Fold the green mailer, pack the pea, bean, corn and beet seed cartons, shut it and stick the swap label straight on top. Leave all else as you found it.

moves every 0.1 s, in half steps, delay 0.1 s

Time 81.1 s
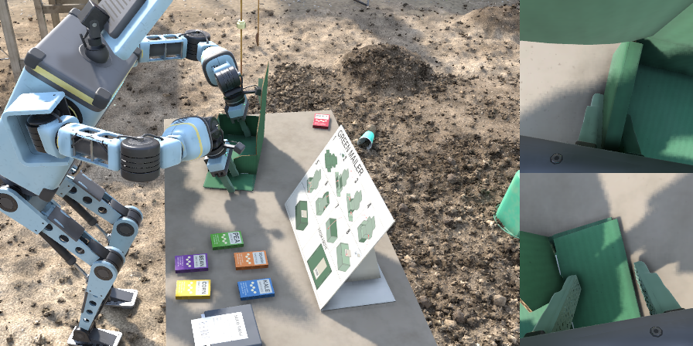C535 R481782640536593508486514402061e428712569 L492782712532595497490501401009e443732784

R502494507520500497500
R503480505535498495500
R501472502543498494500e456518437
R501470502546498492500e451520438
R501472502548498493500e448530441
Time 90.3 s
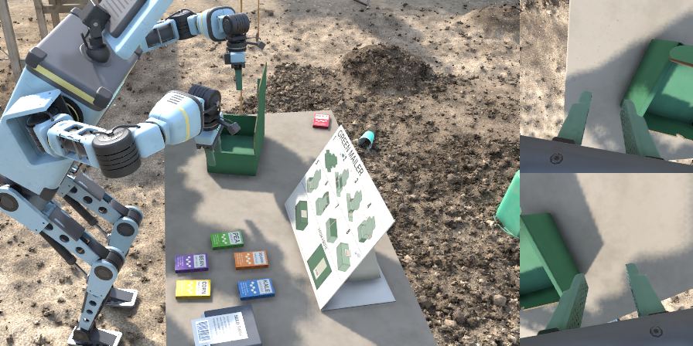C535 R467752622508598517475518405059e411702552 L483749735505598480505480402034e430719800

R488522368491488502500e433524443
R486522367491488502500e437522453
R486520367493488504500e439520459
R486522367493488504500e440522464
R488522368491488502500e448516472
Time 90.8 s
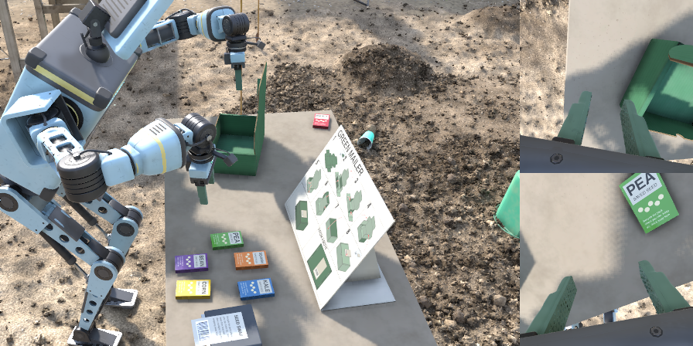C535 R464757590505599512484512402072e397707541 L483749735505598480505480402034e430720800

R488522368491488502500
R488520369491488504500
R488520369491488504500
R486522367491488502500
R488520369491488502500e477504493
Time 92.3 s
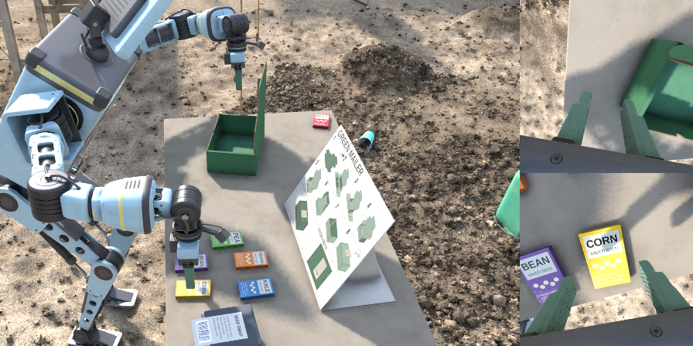C535 R458774528499600500503500400072e382715534 L483749735505598480505480402034e430719800

R502548501
R500540500
R500524500
hold
hold
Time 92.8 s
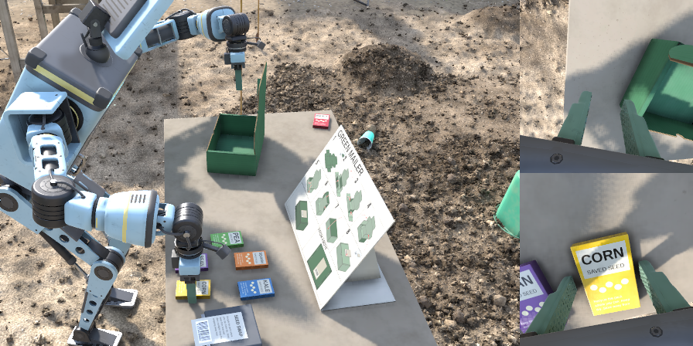C535 R458784529500600500503500400072e382718534 L483749735505598480505480402034e430719800

hold
hold
hold
R500498500
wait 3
R500500500500500500496
hold
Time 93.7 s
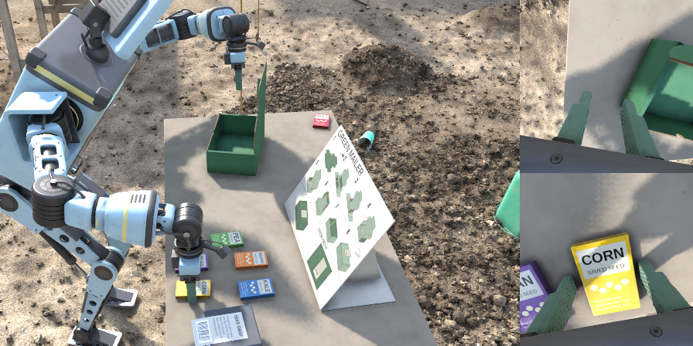C535 R458784529500600500503500400072e382718534 L483749735505598480505480402034e430719800

R500500500500500500496
hold
R500500500500500500496
hold
R500500500500500500496
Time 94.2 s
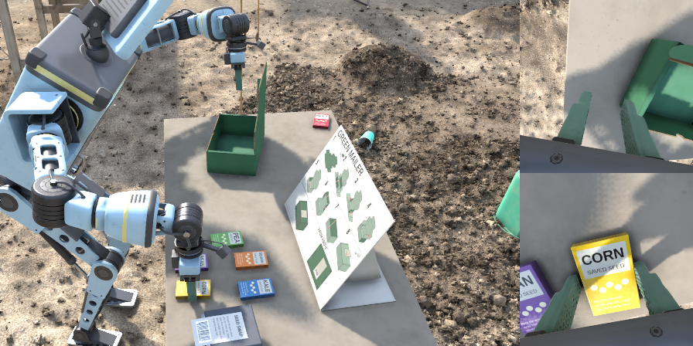C535 R458784529500600500503500400061e382718534 L483749735505598480505480402034e430719800

hold
R500500500500500500496
hold
R500500500500500500496
hold
R500500500500500500496
hold
R499488502
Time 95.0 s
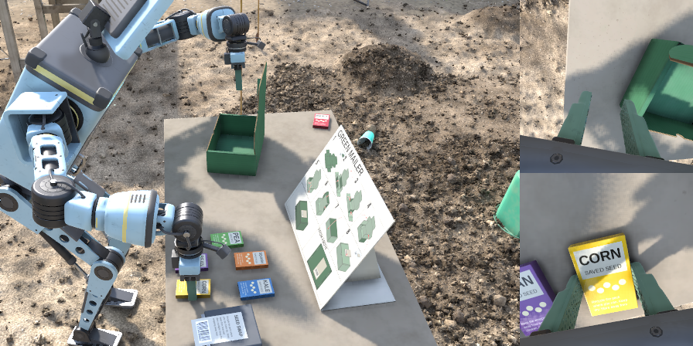C535 R458784529500600500503500400054e382718534 L483749735505598480505480402034e430719800

R500464506
R504450530e500480500
R511454572e508478502
R514462604499502502500e519482507
R516464617499504502500e528484512
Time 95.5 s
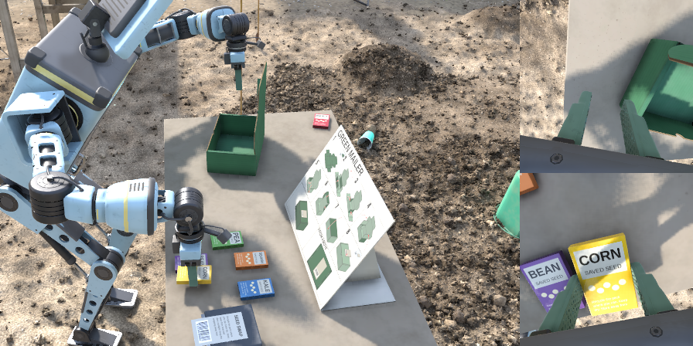C535 R459775536501600500503500400054e383715534 L483749735505598480505480402034e430719800

R516462617e535482514
R516462617502502499500e539480517
R516464619502502499500
R516464619502502501500
R516466619502502501500
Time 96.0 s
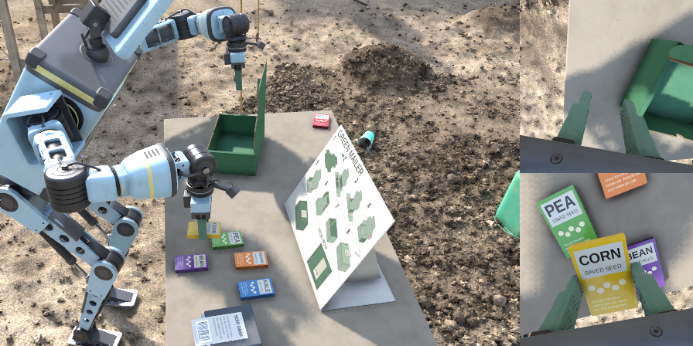C535 R464765568501600500500500400054e392710538 L483749735505598480505480402034e430720800

R518470620500504500500e561472541
R517480621500504500500e565472548
R517488621500504500500e569482555
R517498621502504501500e568484561
R516500623502504501500
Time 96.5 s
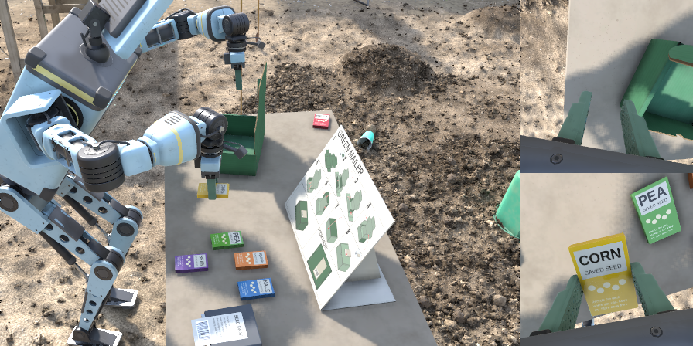C535 R468759600500600499497499400054e410704550 L483749735505598480505480402034e430719800

R516498623502504499500
R516500623501504498500
R517500621500506500500e559490590
R516500623e553488597
R516500623501504498500e546494599
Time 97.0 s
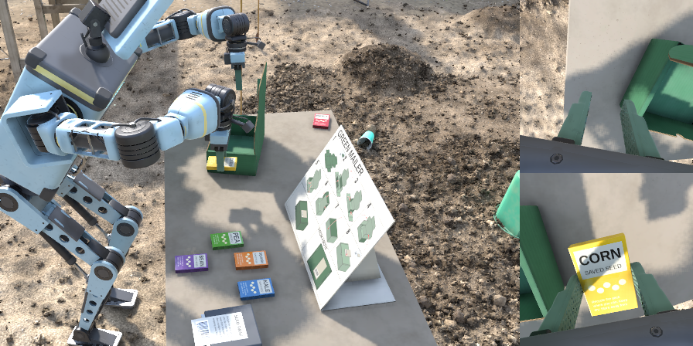C535 R473759637500600499492499400054e431700577 L483749735505598480505480402034e430719800

R516500623502504499500e541498603
R516504619502504501500
R517510615500504500500
R513536591501504498500
R510566551
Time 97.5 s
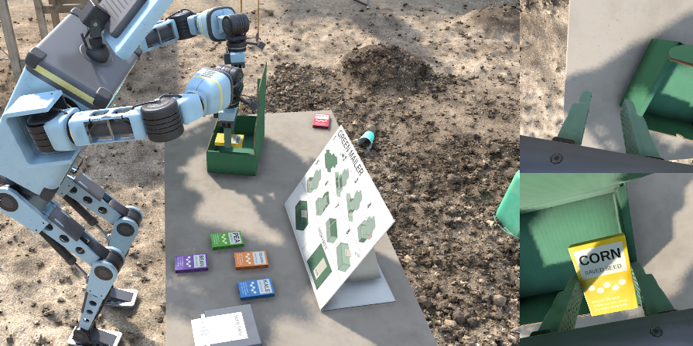C535 R477760666499600500489499401054e438701601 L483749735505598480505480402034e430719800

R508586517e510542522
R508584502e505538506
R504568499
R501552498
R501532498
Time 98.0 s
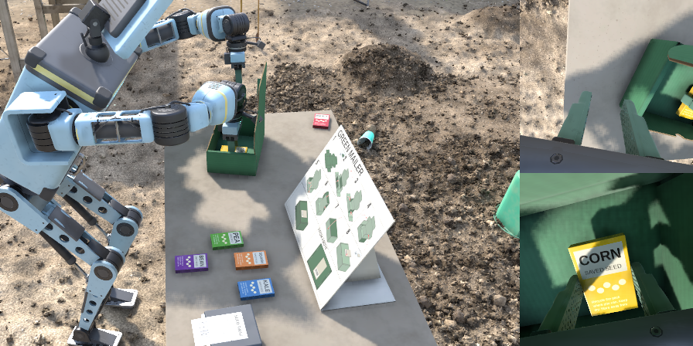C535 R479779673500600500487500401054e441712608 L483749735505598480505480402034e430719800

R500512500
R500502500
hold
hold
R500502500500500500518
hold
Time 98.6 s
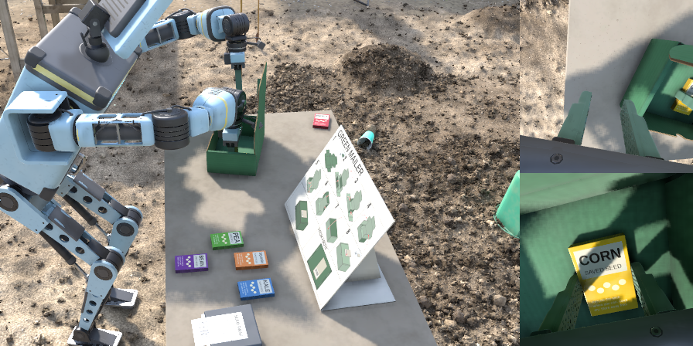C535 R479783673500600500488500401054e441714608 L483749735505598480505480402034e430719800

hold
hold
R501482498
R500450500
R500420500
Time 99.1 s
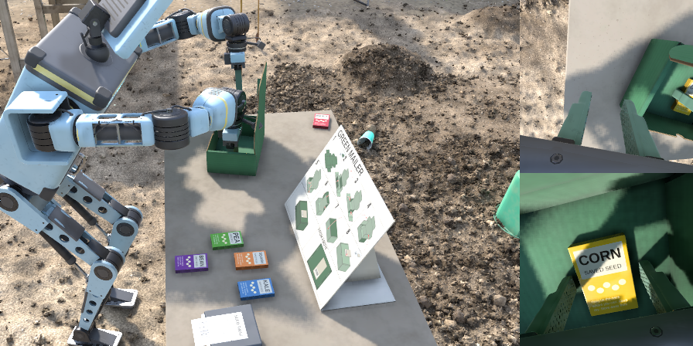C535 R479782673500600500488500401072e441714608 L483749735505598480505480402034e430719800

R498404499e492446498 Le500498500
R494412477e490446478
R487438438500496500500e485462437
R482466403499494502500e479480407
R479484386500494500500e471488392
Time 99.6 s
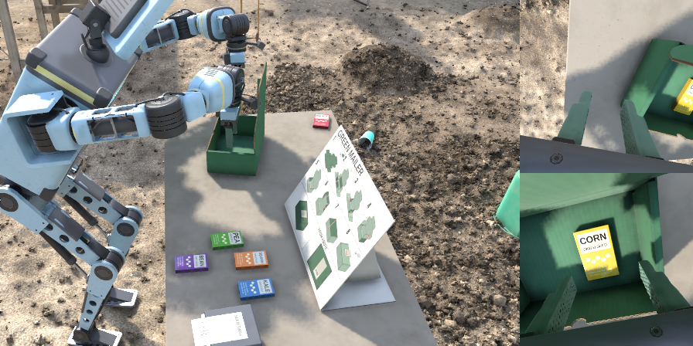C535 R477760665501600500490500401072e437701595 L483749735505598480505480402034e430719800

R476496381500494500500e463496389
R476500381499494502500e457500396
R476500381499492502500e448504398
R477498379499492502500e446506407
R477498379498494501500e440510412
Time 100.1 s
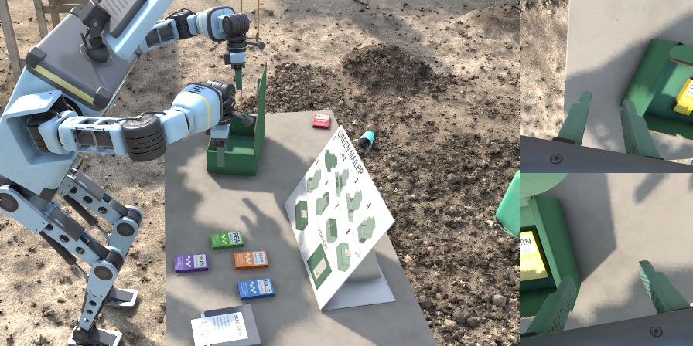C535 R471759636501600501495501400072e428701572 L483749735505598480505480402034e430719800

R476498381498494499500e433508416
R476500381500494500500e430512424
R476502381499494502500e430516432
R476508381499492502500e428514440
R478514381498492499500
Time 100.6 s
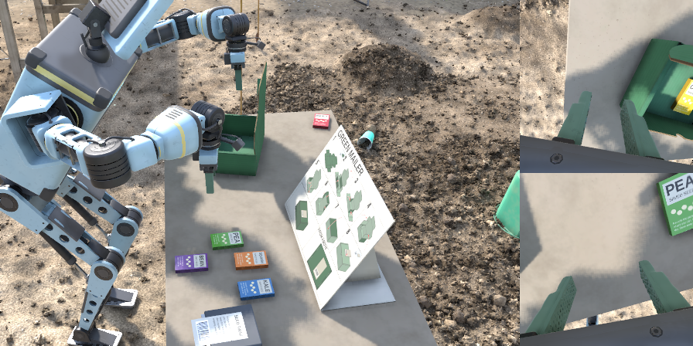C535 R465759603500600500501500400072e409704550 L483749735505598480505480402034e430719800

R478518381498494499500
R476520383499494502500
R476522381499494502500
R478522383498494499500e436518471
R480520394498494499500e445508480
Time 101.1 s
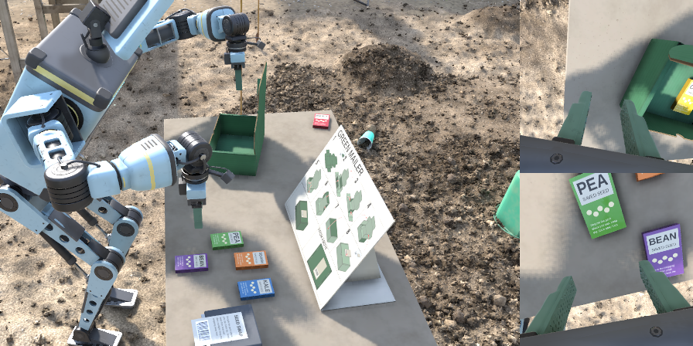C535 R459763571500600501508501400072e390710537 L483749735505598480505480402034e430719800

R483516414500494500500
R488510442
R495502476
R499500496498500499500
hold
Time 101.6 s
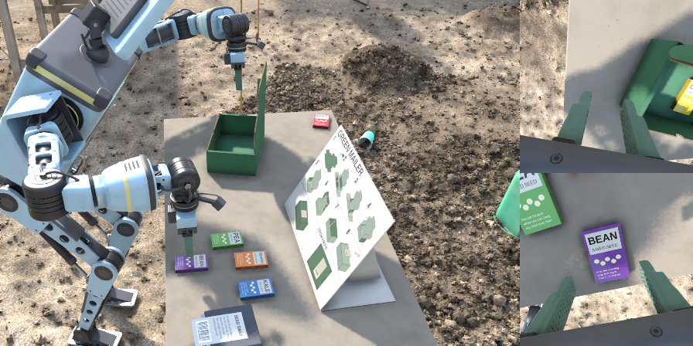C535 R455767551500600501512501401072e380713533 L483749735505598480505480402034e430719800

hold
R502526501
R504552501
R504560501
R502554501
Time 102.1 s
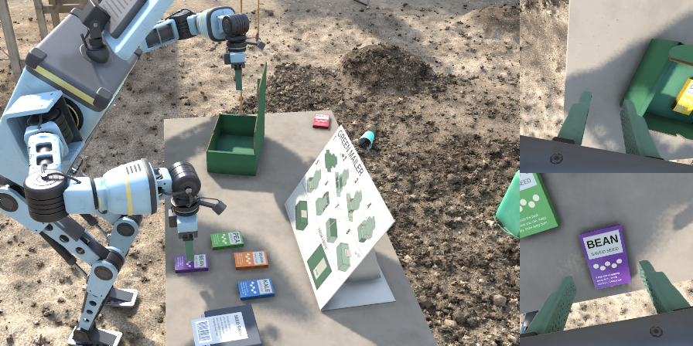C535 R455773552500600500512500401072e380714533 L483749735505598480505480402034e430719800

R500548500
R498540499
R500524500
hold
hold
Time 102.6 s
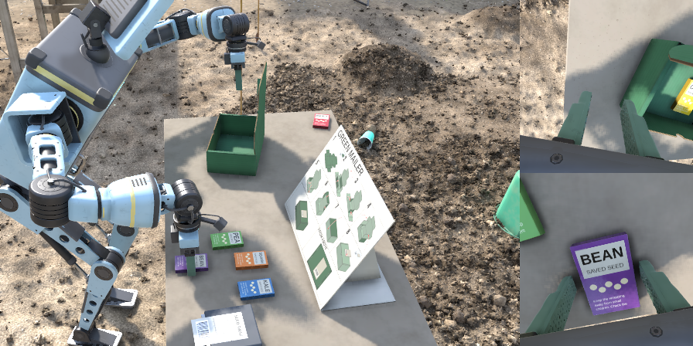C535 R455784552500600500512500401072e381717533 L483749735505598480505480402034e430719800

hold
R500500500500500500496
hold
R500500500500500500496
hold
R500500500500500500496
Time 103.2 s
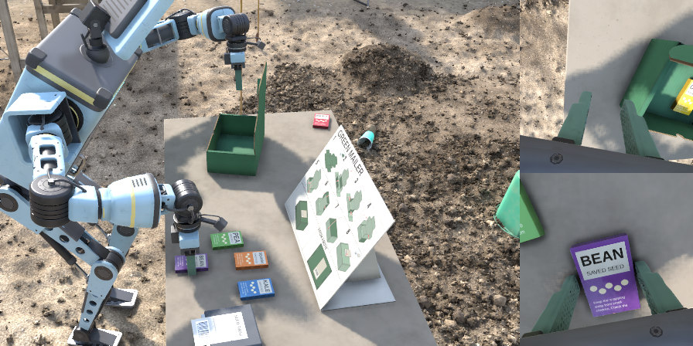C535 R455784552500600500512500401064e381717533 L483749735505598480505480402034e430719800

hold
R500500500500500500496
hold
R500500500499500502496
hold
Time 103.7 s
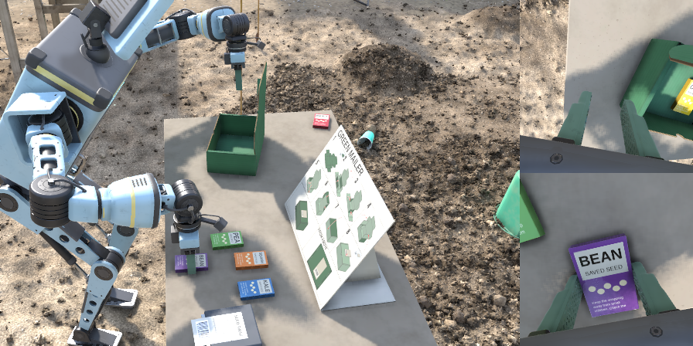C535 R455784552500600500512500401056e381717533 L483749735505598480505480402034e430719800

R500500500500500500496
hold
R500500500500500500496
hold
R499486502
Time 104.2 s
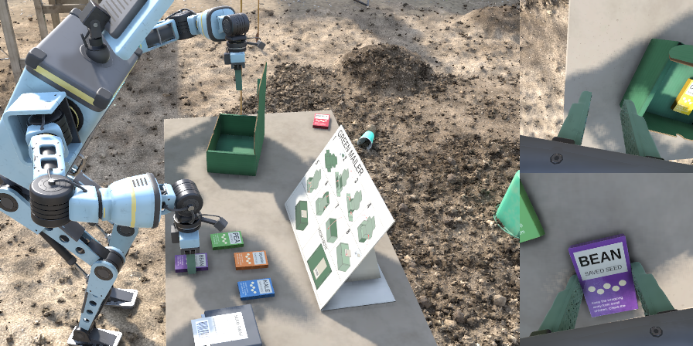C535 R455784552500600500512500401054e382717533 L483749735505598480505480402034e430719800

R500464506
R506448531500502500500
R513448570500504500500e528476510
R519452601500504500500e547472518 Le500502500
R522454612500504500500e559472525
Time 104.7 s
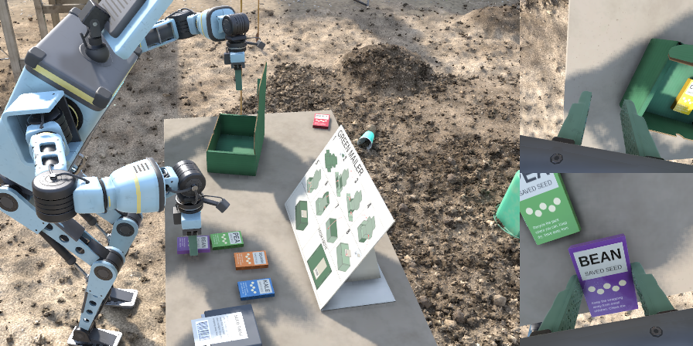C535 R458772565500600500510500400054e387713535 L483749735505598480505480402034e430719800

R521456614500504500500e564474531
R523452615502506501500e567474536
R521458616502506501500e569472543
R522464619500506500500e574472553
R524474619500506500500e573472558
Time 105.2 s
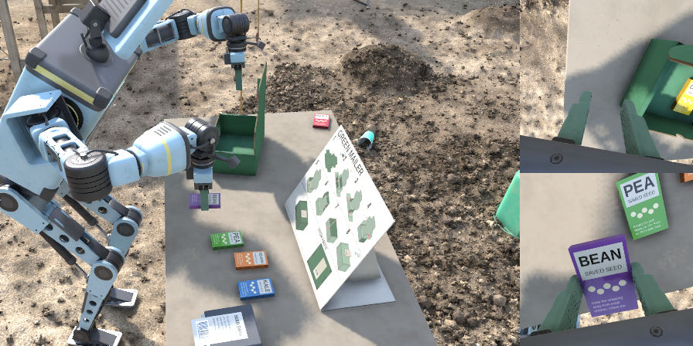C535 R464761596500600499504499400054e406705546 L483749735505598480505480402034e430719800

R523486621502506501500
R523494623502508499500
R523500623501508498500
R523500623500508500500e564486587
R523500623502508501500e558484594
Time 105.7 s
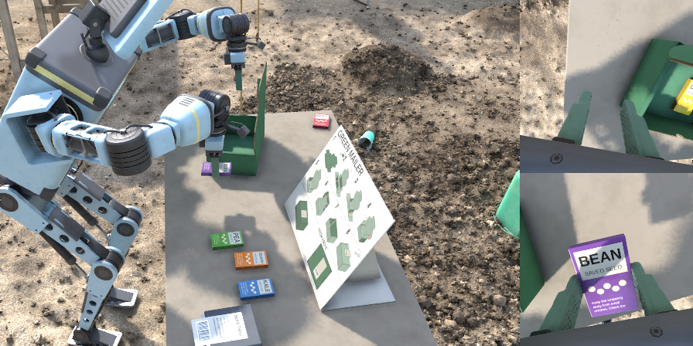C535 R469759626500600499498499400054e422702562 L483749735505598480505480402034e430719800

R525500624501508498500
R525500624501508498500
R523500621501508498500
R521502621502508501500e532504611
R521522602502506501500e524512598
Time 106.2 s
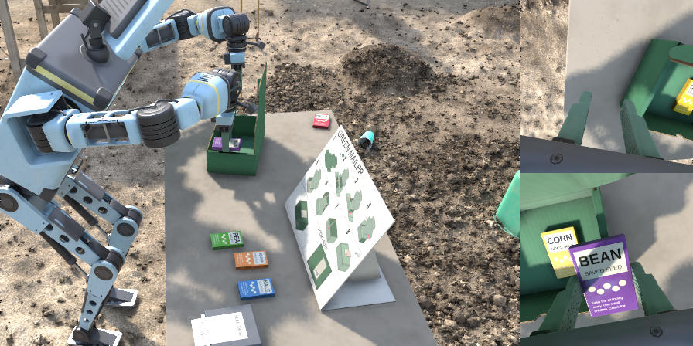C535 R476759660500600499490499400054e436701591 L483749735505598480505480402034e430720800

R519552572501504498500e517528571
R514574537e514538539
R509580513
R504570499
R501552498
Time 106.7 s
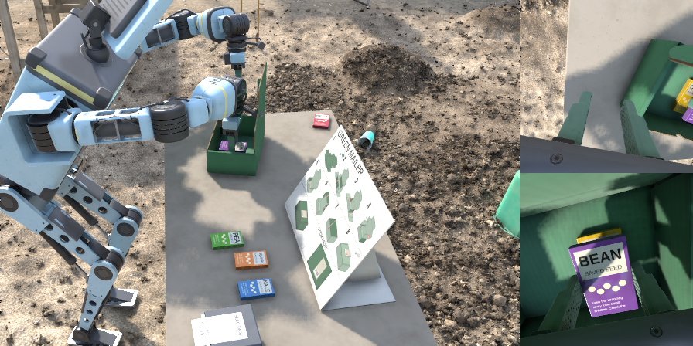C535 R479775673500600500487500401054e440708608 L483749735505598480505480402034e430719800

R501532498
hold
R500502500
hold
hold
R500502500500500500518
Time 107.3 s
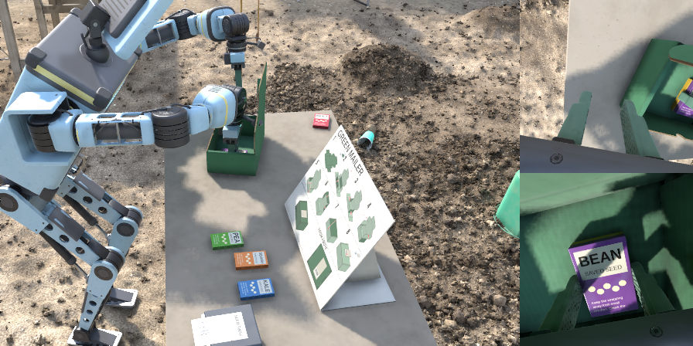C535 R479780673500600500488500401054e441713608 L483749735505598480505480402034e430719800

hold
hold
hold
R500482500
R500450500
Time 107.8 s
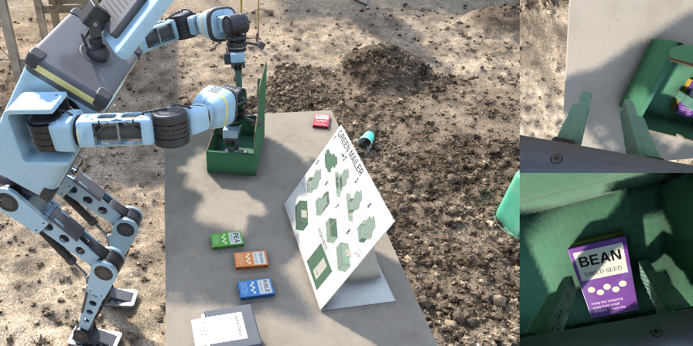C535 R479780673500600500488500401072e441713608 L483749735505598480505480402034e430719800

R499422498e495454494
R498408491e492444493
R500420465500498500500
R499454423500494500500
R498482391500490500500
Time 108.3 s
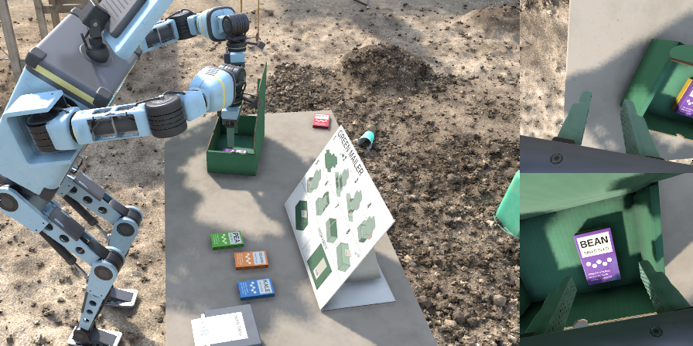C535 R479761668500600500489500401072e439702604 L483749735505598480505480402034e430719800

R498494379499490502500e474496401
R498496379499490502500e466494403
R497496380500490500500
R497498380500490500500
R497498380499490502500
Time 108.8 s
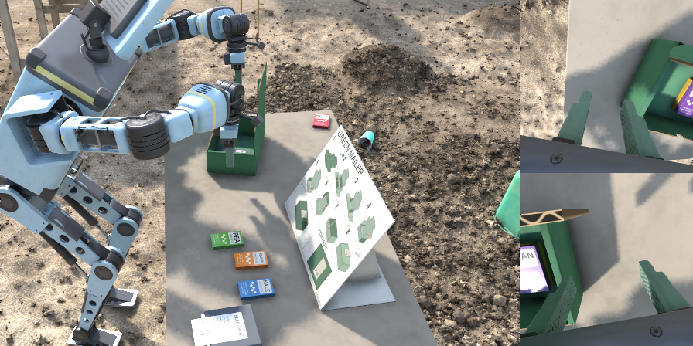C535 R478759636500600500499500400072e431701578 L483749735505598480505480402034e430720800

R497502380498490501500e453508426
R497506380498490499500e451508432
R497512380500490500500e448510435
R497520380499490502500e448516441
R498526383498490499500e450518448
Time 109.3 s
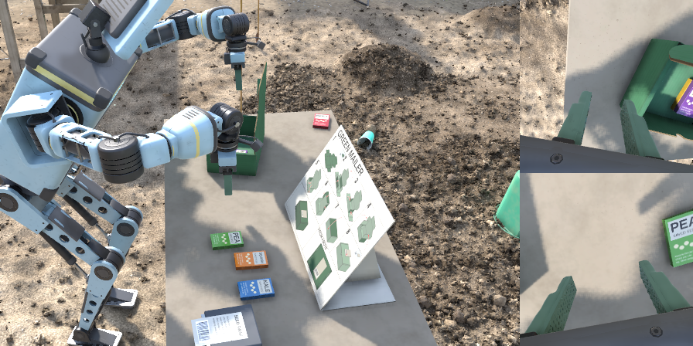C535 R477761600500600500509500400072e415705554 L483749735505598480505480402034e430720800

R498528383498490499500e456522456
R497522395500492500500e459516463
R498520414499494502500
R500512444498496499500
R498506477498498499500
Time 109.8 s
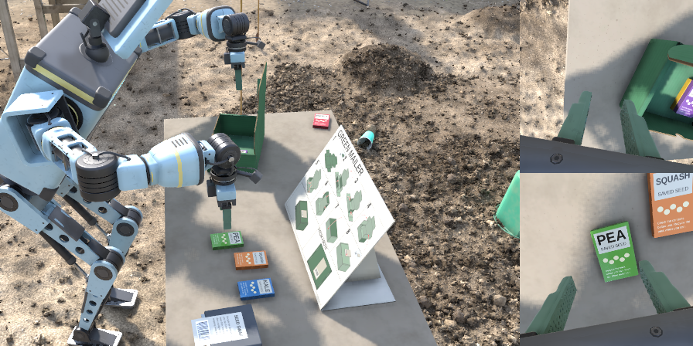C535 R477767576500600500516500401072e407709546 L483749735505598480505480402034e430719800

R499500496
hold
hold
R502526501500498500500
R504550501
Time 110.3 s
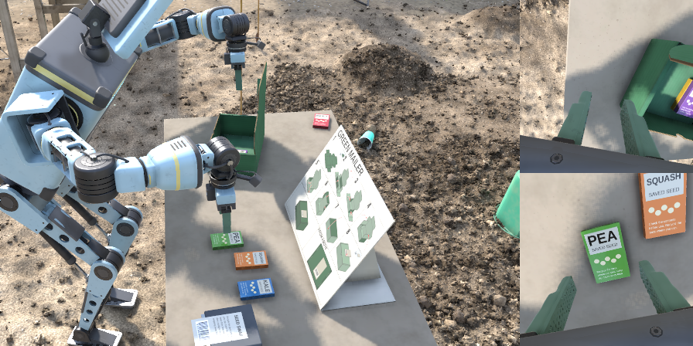C535 R477768574500600500517500401072e405710546 L483749735505598480505480402034e430719800

R504560501500498500500
R502554501500498500500
R500548500
R500540500e502510501
R500524500
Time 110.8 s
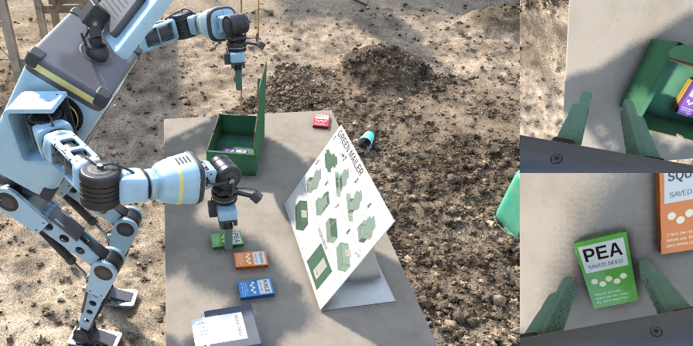C535 R477783574500600500518500402072e407716546 L483749735505598480505480402034e430719800

hold
hold
hold
R500500500500500500496
hold
R500500500500500500496
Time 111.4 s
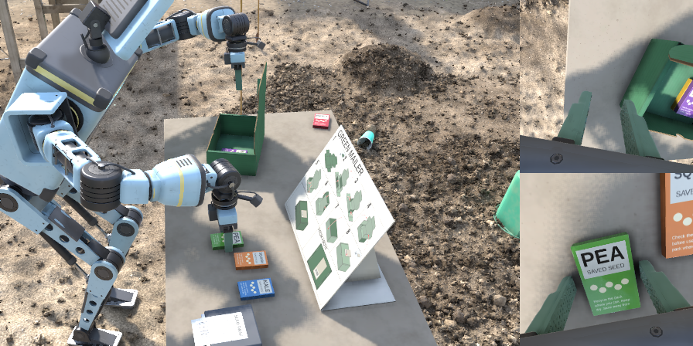C535 R477784575500600500518500402068e407716546 L483749735505598480505480402034e430720800

hold
R500500500500500500496
hold
R500500500500500500496
hold
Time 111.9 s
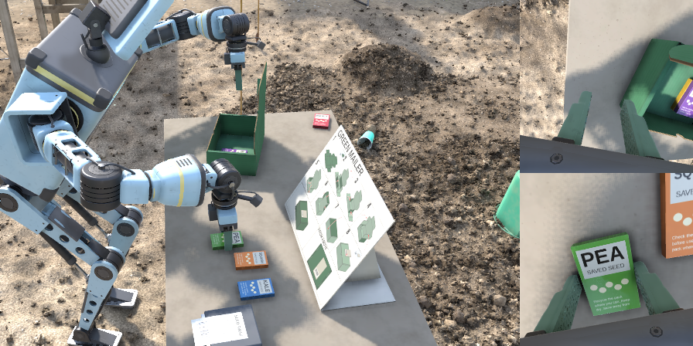C535 R477784575500600500518500402060e407716546 L483749735505598480505480402034e430720800

R500500500500500500496
hold
R500500500500500500496
hold
R500500500500500500496
hold
R500496500
R499476502
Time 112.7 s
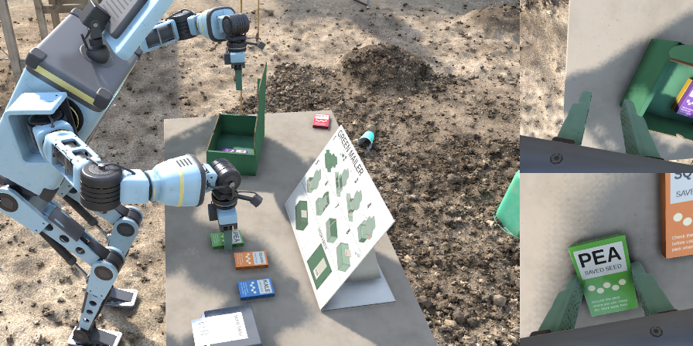C535 R477784575500600500518500402054e407716546 L483749735505598480505480402034e430720800

R501452513
R501440548500504500500
R501438584500506500500
R502438602500508500500e538464536 Le500502500
R501438611502510501500e544462544
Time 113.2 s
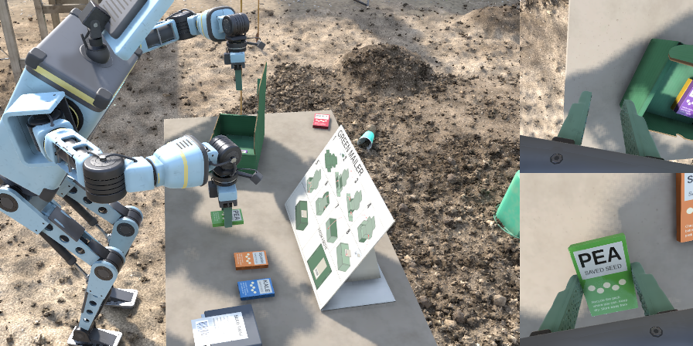C535 R477770587500600500515500401054e410712548 L483749735505598480505480402034e430720800

R501446613500510500500e544468548
R500456616500510500500e547470555
R501472621502510501500e552478565
R502486623502510501500e552486571
R501496625502512501500e551490577
